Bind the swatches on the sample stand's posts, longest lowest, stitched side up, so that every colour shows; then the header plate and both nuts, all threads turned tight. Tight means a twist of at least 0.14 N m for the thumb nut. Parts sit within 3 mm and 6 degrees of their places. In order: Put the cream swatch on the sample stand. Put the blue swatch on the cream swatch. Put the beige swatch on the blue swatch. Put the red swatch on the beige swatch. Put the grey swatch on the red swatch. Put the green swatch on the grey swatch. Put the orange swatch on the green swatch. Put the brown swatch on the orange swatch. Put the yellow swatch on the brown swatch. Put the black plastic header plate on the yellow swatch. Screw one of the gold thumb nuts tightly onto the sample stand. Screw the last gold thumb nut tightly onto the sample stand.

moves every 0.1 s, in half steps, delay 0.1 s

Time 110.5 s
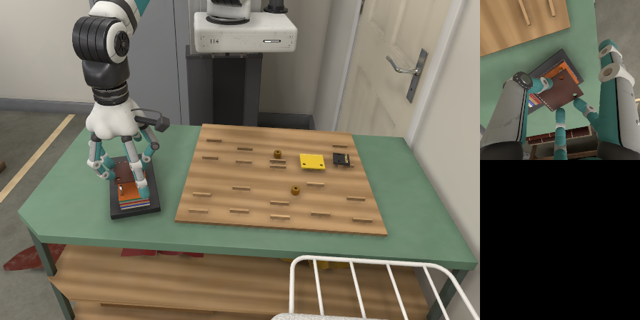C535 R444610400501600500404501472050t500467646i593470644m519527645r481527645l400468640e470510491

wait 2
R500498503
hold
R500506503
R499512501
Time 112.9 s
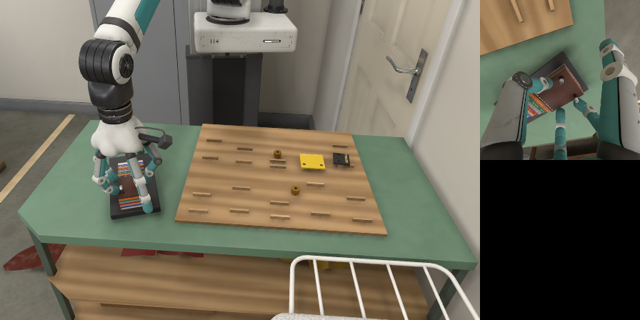C535 R445619400501600500404501472051t500467645i596469642m519527645r481528645l399467639e470514489

Rl491497492
Ri508497493
Ri504499497l496499497
Ri502499498
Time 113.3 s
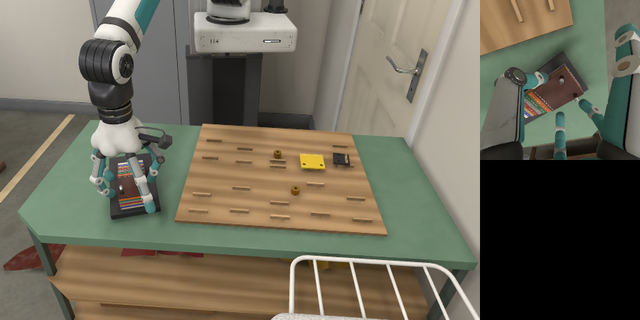C535 R445619400501600500404501472072t500455646i610464631m526536646r474536646l389464630e470514489

R499488501
R499472501
R517456509500498500500
R548442521500494500500
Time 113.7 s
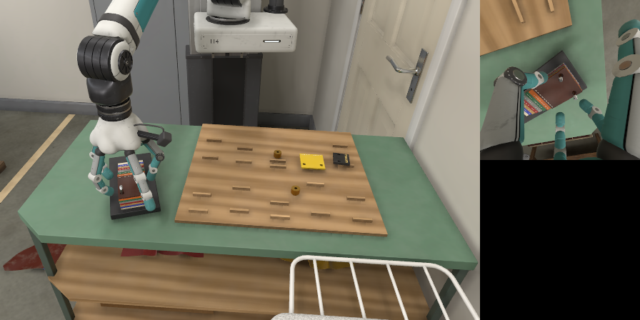C535 R444617400501600500404501472073t500455646i612463629m526536646r474536646l387464629e470513489

R578448530500494500500
R598468536500496500500
R608486541
R609494542500504500500
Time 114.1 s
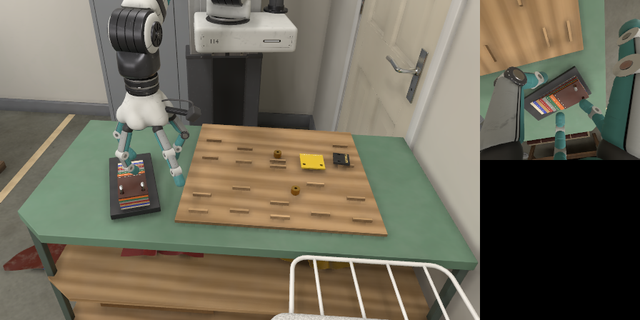C535 R460607405500600500405500468073t500455646i612463629m526536646r474536646l387464629e478500495

R609498542500510500500
R611498544501514499500
R609498542501518499500
R609498542500520500500
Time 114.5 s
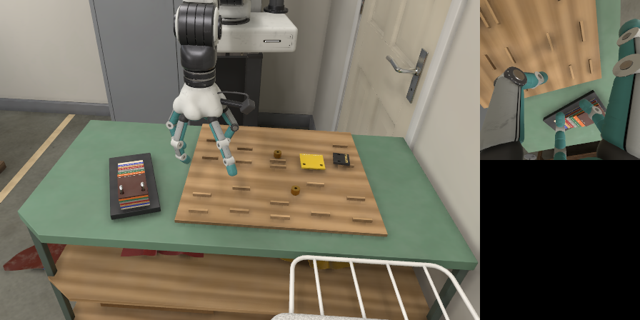C535 R485607414500600500403500475073t500455646i612463629m526536646r474536646l387464629e489491502

R609498542500520500500
R608498544500520497500
R606498542500520497500
R606498542501518499500
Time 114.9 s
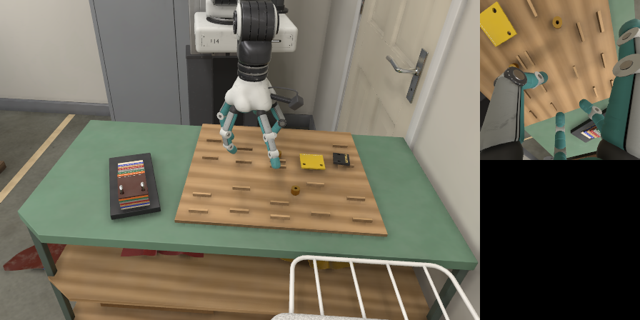C535 R510607423500600500400500490073t500455646i612463629m526536646r474536646l387464629e500487507

R605506541500514500500
R602516541500510500500
R591522535501506499500
R571528529501504499500
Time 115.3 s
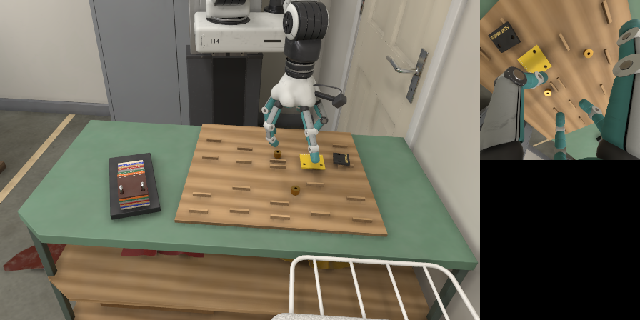C535 R534608431499600500400499502073t500455646i612463629m526536646r474536646l387464629e510486510

R548526521499504499500
R528518512
R513510507500502497500
R504504504
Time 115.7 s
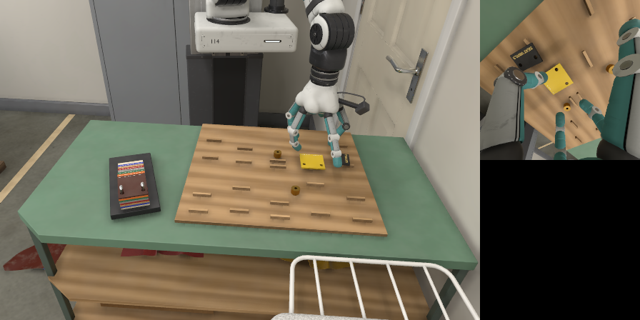C535 R546614436499600500400499505073t500455646i612463629m526536646r474536646l387464629e516488510

R499498501500500500500
hold
R499498501
R497506503
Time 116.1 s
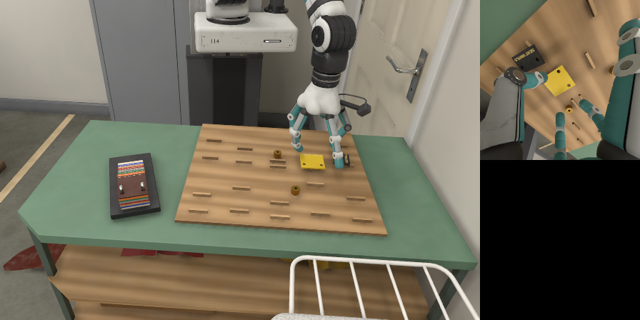C535 R547615436500600500400500505073t500455646i612463629m526536646r474536646l387464629e516488509

R497518503500502500500
R497532503
R498546504500502500500
R498544504
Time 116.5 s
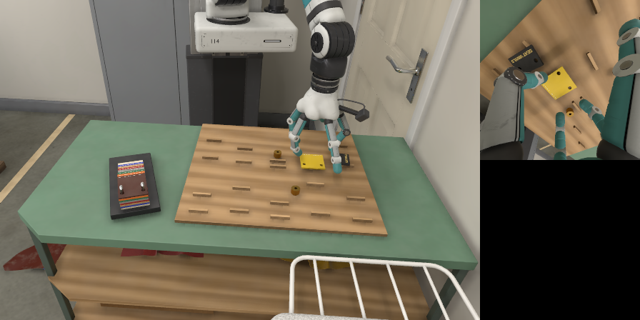C535 R547619436499600500400499506073t500455646i612463629m526536646r474536646l387464629e517490508

R497530503
R497514500499500499500
hold
R497498503
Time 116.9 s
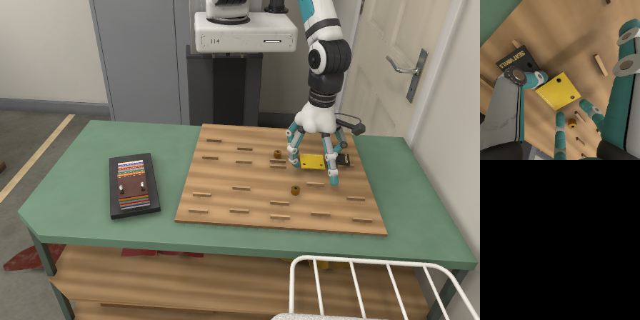C535 R547627436500600500400500506073t500455646i612463629m526536646r474536646l387464629e518494505

hold
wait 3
R496498501
hold
hold
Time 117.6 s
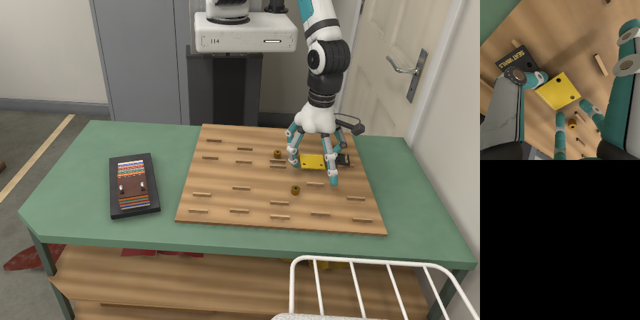C535 R547627436500600500400500507073t500455646i612463629m526536646r474536646l387464629e518494505

hold
Rt500503500m499497500r501497500
Rt500506500m496495500r503495500
Rt500509500m495492500r505492500
Rt500510500m494491500r506491500
Rt500511500m493491500r507491500
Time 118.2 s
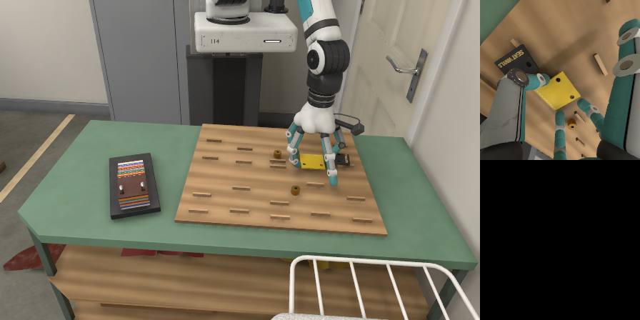C535 R547627436500600500400500507063t500461646i612463629m523532646r477532646l387464629e518494505

Rt500500499m499500500r501500500
Rt500503499i499501501m498498499r502498499l502500502
Rt500504498i497501503m498496498r502496498l505501505
R499490501t500508498i495502504m496493498r504493498l506502505
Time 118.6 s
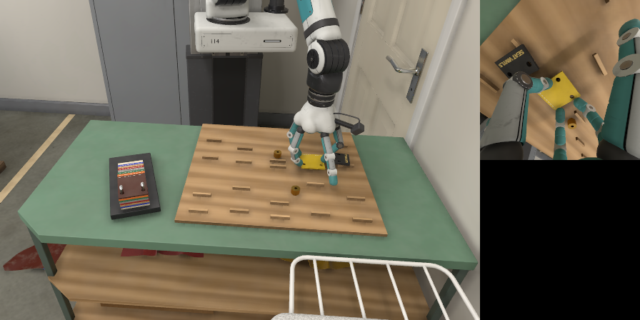C535 R547627436500600500400500507051t500467646i612463629m519527647r481527646l387464629e518494505

R497472503t500509497i494502505m495492497r505492497l506502505
R487444498500502500500i494502505l506502505
R472416491500504500500i494502505l506502505
R447412482500506500500i494502504l506502505
